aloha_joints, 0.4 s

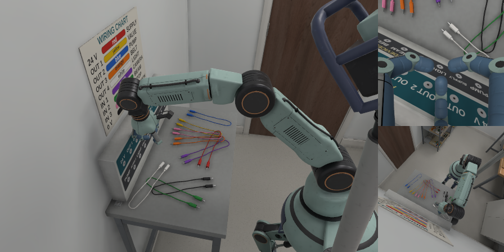R joints -20 34 57 -21 85 -73, 569 118 204, 3 -32 -95, -8 94 -32, 22, tips 0 -19 133, 16 10 133, -16 10 133. Torso joints 232. Base. Camera 131 664 829, 35 -68 -64, -89 -45 -2
[-0.344, 0.585, 1.003, -0.371, 1.487, -1.269, 0.15, 0.000, -0.019, 0.133, 0.016, 0.010, 0.133, -0.016, 0.010, 0.133, 0.232, 0.000, 0.000, 0.000]

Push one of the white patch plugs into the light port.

[-0.345, 0.585, 0.966, -0.376, 1.506, -1.274, 0.16, 0.000, -0.019, 0.133, 0.016, 0.010, 0.133, -0.016, 0.010, 0.133, 0.190, 0.000, 0.000, 0.000]
